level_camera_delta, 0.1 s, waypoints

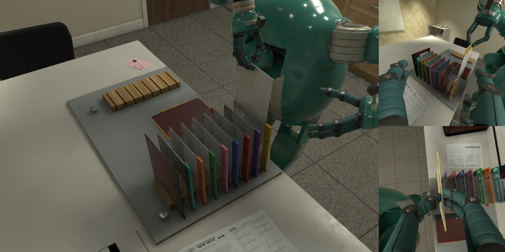R 176 548 871, 19 90 -39, -87 -3 -49, 0, tips 0 -7 144, 12 6 146, -12 6 146. L 313 545 657, -87 27 40, 39 -9 91, 126, tips 0 75 145, 12 -74 147, -12 -74 147. Base. Camera 947, 0 67 74, 100 0 0

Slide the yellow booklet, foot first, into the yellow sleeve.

R500550510500500500500t500525485i500477487m500479489 L500500500500500500500 B500500500
